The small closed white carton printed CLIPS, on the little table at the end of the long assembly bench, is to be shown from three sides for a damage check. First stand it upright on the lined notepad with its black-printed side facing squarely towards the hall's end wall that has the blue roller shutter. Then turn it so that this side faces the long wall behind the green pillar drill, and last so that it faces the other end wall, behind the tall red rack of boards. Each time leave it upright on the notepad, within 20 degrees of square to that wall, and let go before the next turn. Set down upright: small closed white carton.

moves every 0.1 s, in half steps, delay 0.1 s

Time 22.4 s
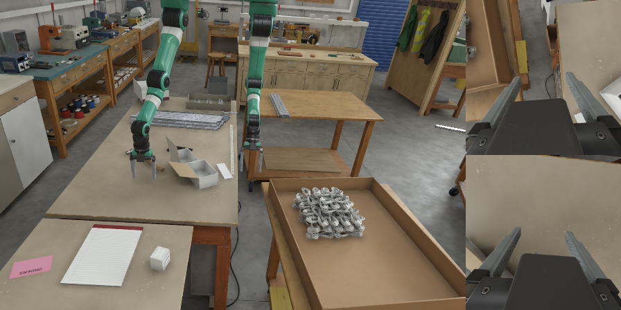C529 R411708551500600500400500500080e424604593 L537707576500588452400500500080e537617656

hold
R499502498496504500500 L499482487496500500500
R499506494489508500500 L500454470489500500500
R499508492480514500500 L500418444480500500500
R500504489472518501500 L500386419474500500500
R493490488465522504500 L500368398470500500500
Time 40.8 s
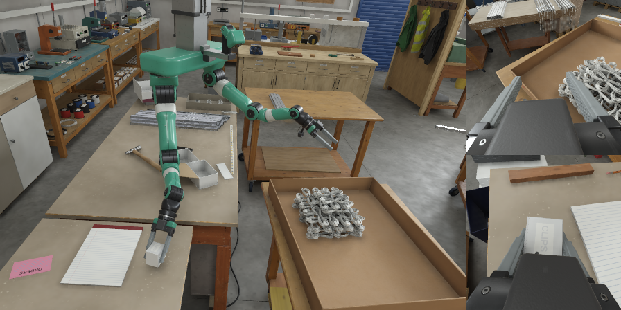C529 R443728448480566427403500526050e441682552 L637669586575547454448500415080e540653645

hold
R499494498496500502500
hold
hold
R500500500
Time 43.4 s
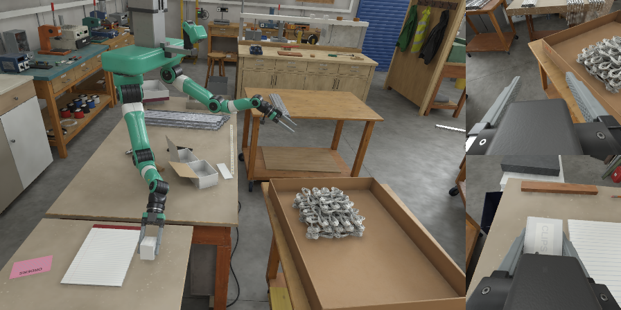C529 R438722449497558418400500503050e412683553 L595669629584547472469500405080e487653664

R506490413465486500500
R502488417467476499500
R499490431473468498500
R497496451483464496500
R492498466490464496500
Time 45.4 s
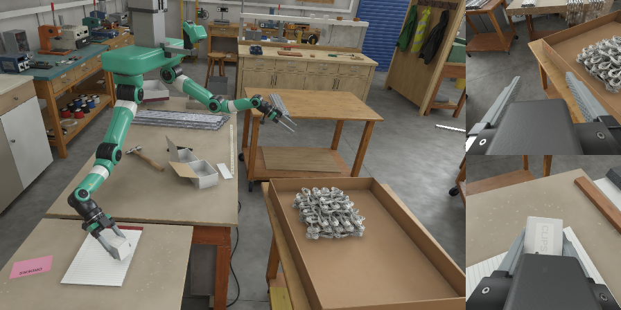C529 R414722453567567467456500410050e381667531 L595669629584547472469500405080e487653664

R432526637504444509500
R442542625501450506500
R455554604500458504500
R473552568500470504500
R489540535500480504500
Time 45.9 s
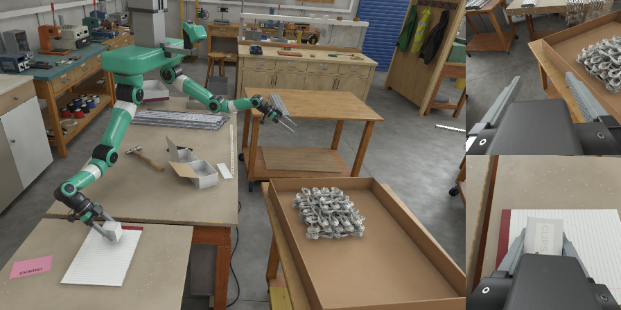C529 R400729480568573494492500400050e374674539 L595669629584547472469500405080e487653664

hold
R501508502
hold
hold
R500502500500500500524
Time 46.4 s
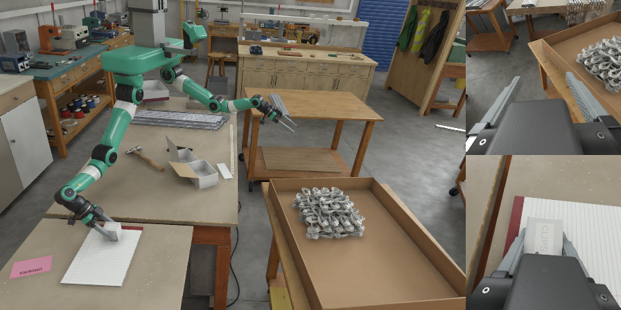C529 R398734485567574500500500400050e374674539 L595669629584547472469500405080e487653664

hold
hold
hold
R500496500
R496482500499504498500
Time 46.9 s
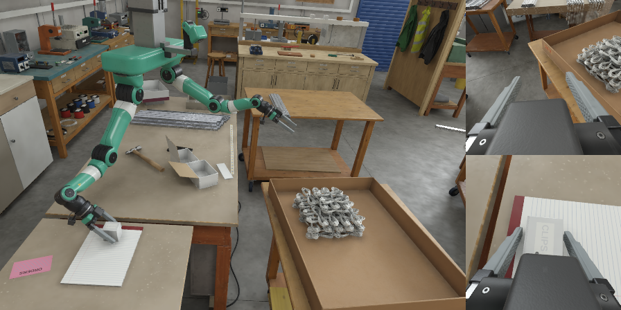C529 R398734485567574500500500400074e374673539 L595669629584547472469500405080e487654664

R490464498499508494500
R483442496500514489500
R479428496500518485500
R480428498500516485500
R482440499499514487500
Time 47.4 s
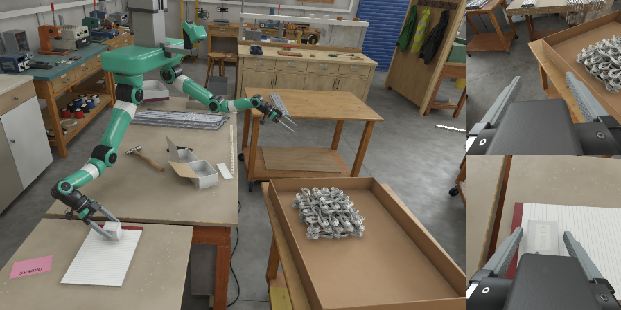C529 R396726484570571495493500400074e372676542 L595669629584547472469500405080e487653664

R489462500
R496482500
hold
hold
hold
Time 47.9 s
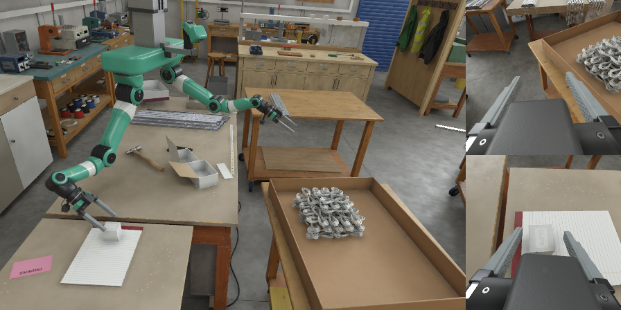C529 R394718484574567490487500401074e371677544 L595669629584547472469500405080e487654664

R502492484492506492500
R506484467482512484500
R508472447471518473500
R511462434463524468500
R512454425458528463500
R512448425456532462500
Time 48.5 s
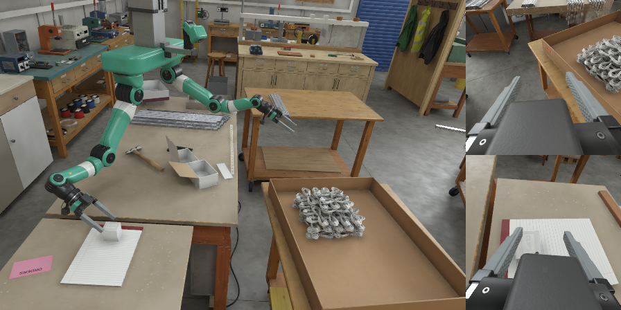C529 R395714477580555476478489403074e370677546 L595669629584547472469500405080e487654664

R508446427456534462500
R507442430456534462500
R504442433458536462500
R503440436460536463500
R503442440462538462500
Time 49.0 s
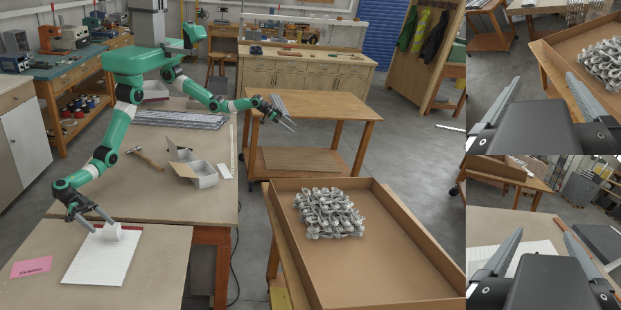C529 R397704463582523447454471416074e371681549 L595669629584547472469500405080e487654664

R500440444462540462500
R498442449465542463500
R496444454466544462500
R494448459471544462500
R491454465474546463500
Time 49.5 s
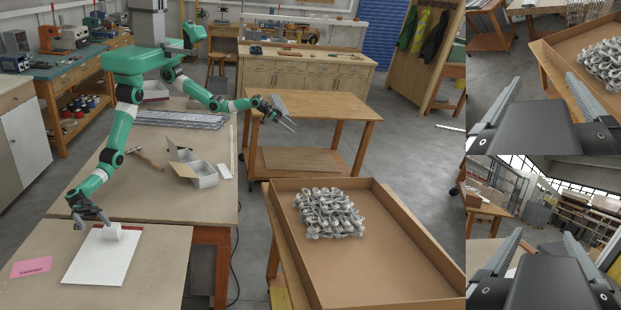C529 R397690449561481423422468446074e377683551 L595669629584547472469500405080e487654664

R490462472479544466500
R491470478483542466500
R488478483489540468500
R488482488491538469500
R488488492494538470500
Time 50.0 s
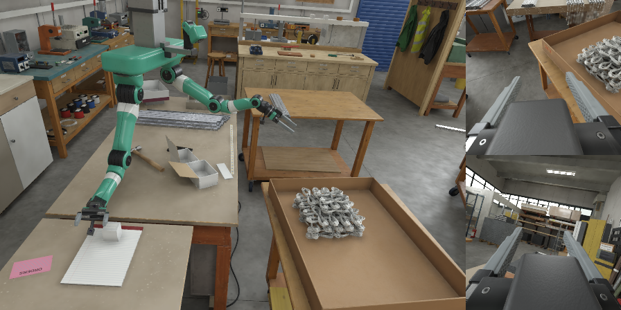C529 R395682443528457414404484477074e386685552 L595669629584547472469500405080e487654664

R487492495496536469500
R488498498500536470500
R487502501502536469500
R489508505505538470500
R488512507507538471500
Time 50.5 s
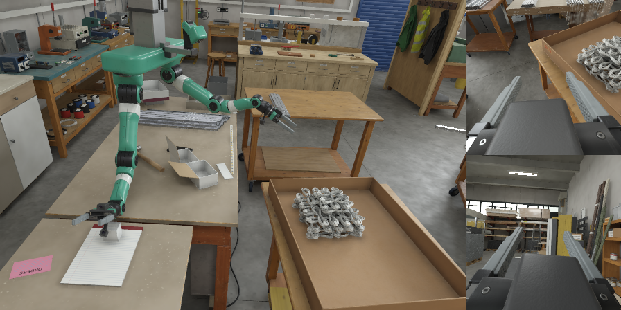C529 R393680442495453412400505503074e393685552 L595669629584547472469500405080e487654664

R488518512511540469500
R487526516515540468500
R488534523518542466500
R490542528524544464500
R491550534528546464500
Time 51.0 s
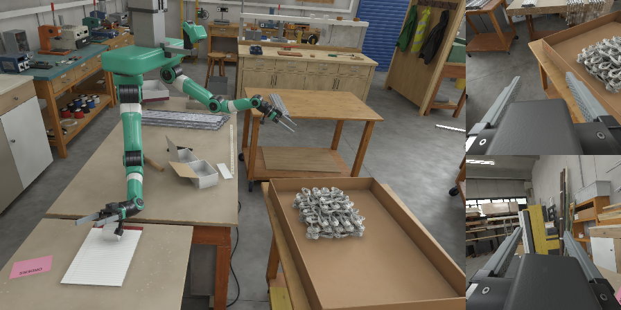C529 R391684444464462415407524529074e402685552 L595669629584547472469500405080e487654664

R494556542533546464500
R496560547536544463500
R499560553539542464500
R502560556541540463500
R504560559541538463500
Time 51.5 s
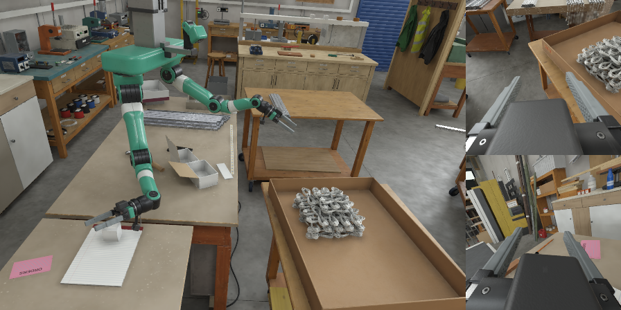C529 R390695454430497429433535565074e410682551 L595669629584547472469500405080e487654664

R505560563541536463500
R505558568543536464500
R506556571543534464500
R510552574545534463500
R511550576545532463500
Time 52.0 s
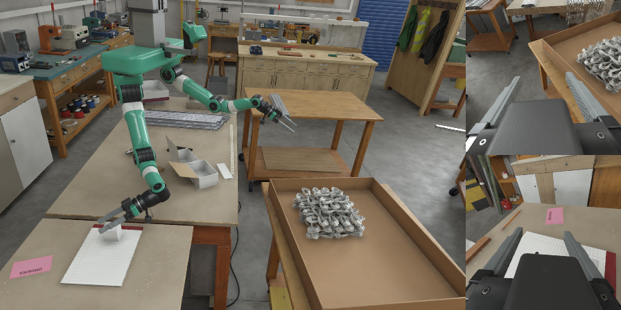C529 R391708467418536455462525589074e414678548 L595669629584547472469500405080e487654664

R511546576543530464500
R509536566539526468500
R507526553530520474500
R503516533520512485500
hold
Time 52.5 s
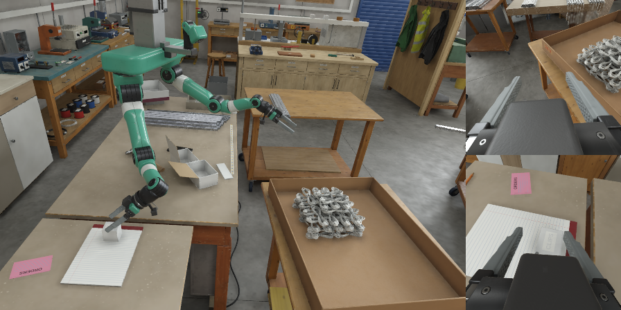C529 R393717482425564486484503599074e414675544 L595669629584547472469500405080e487654664

hold
hold
hold
R494522501500506496500
R486546502501512491494
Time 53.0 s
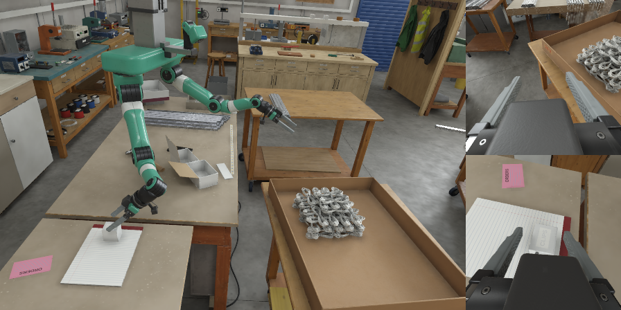C529 R393718484426567490487500599074e414675543 L595669629584547472469500405080e487654664

R477572503500518485500
R475582502499520483500
R479570502500516485500
R487548501500512489500
R494526502
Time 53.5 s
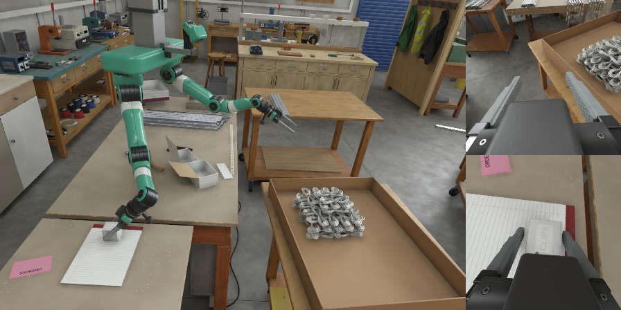C529 R389731484432573499498500600068e411673539 L595669629584547472469500405080e487654664

hold
hold
R500500500500500500481
hold
hold
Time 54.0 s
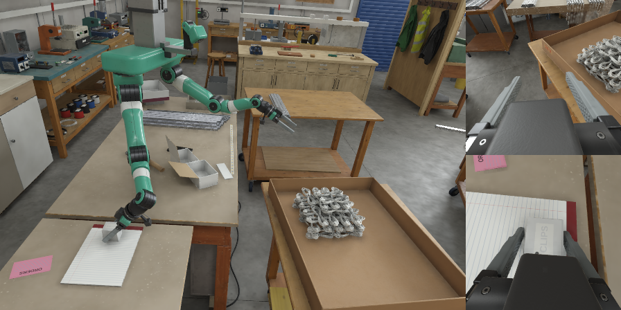C529 R388734485433575500501500600062e411672538 L595669629584547472469500405080e487654664

hold
R500498500
R499488498499496503500
R499478498500494504500
R498470496501492506500
R499470498501494506500
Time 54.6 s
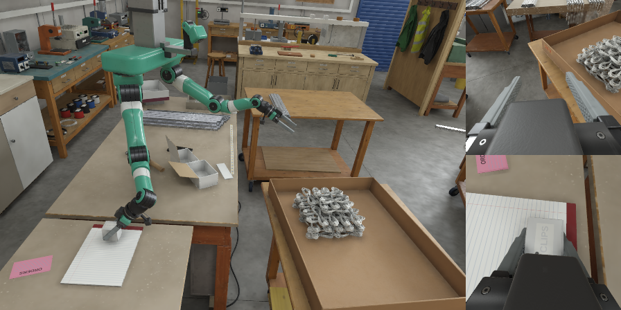C529 R388733484433574500500500600050e411673539 L595669629584547472469500405080e487654664

R499476498500496504500
hold
hold
hold
hold
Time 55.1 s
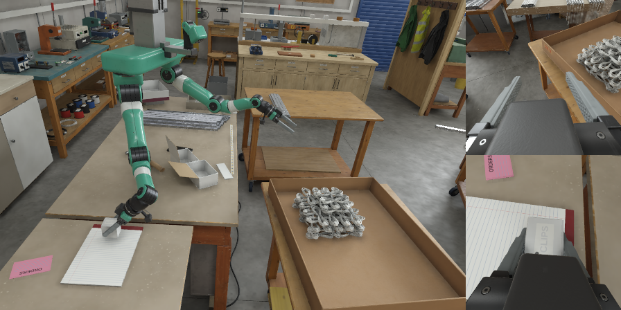C529 R388728484431572497496500600050e411674541 L595669629584547472469500405080e487654664

R497490473499488503500
R492478440500476504500
R486468401499458507500
R483466374498448510500
R481472364495440513500
R481478364491436515500
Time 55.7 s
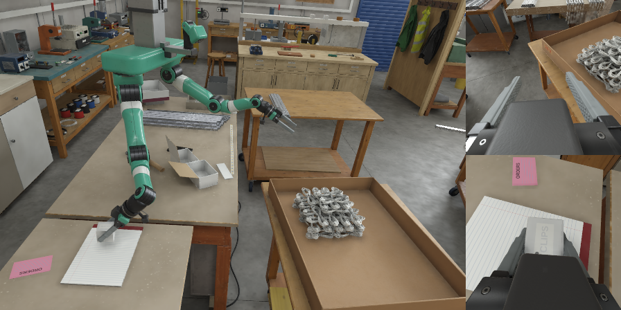C529 R386724471430570483477500597050e411670537 L595669629584547472469500405080e487654664

R482486371487436516500
R481492378484436520500
R484496385481438521500
R488496394478438520500
R490496406476438519500
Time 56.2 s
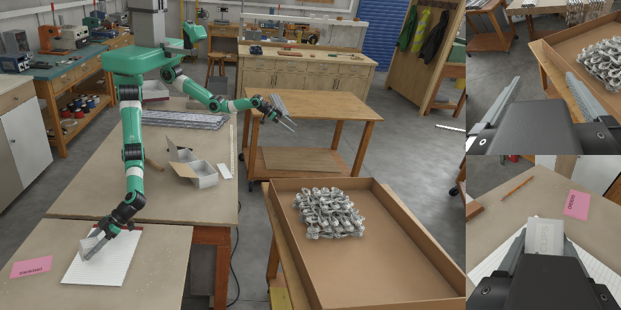C529 R382721446436560451440501580050e407666532 L595669629584547472469500405080e487653664

R493498418476438519500
R494496429475438517500
R498496440478438514500
R500496454482442510500
R503498466487446505500
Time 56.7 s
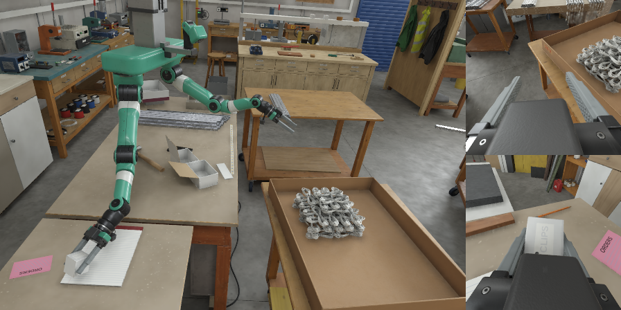C529 R380720427461539416409501542050e398669533 L595669629584547472469500405080e487653664

R504500479493452503500
R507500486496456502500
R508502492502460499500
R509502496508462499500e462496499
R510502502513462499500
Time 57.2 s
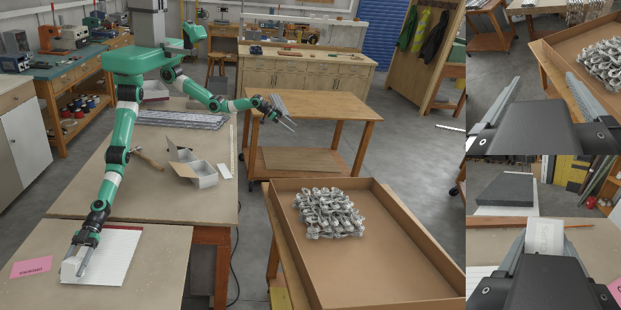C529 R381720422492533406400500508050e389671534 L595669629584547472469500405080e487653664

R513506510520464500500
R515510520529468501500
R519510524531478502500
R525512533534488503500
R528516540535500505500
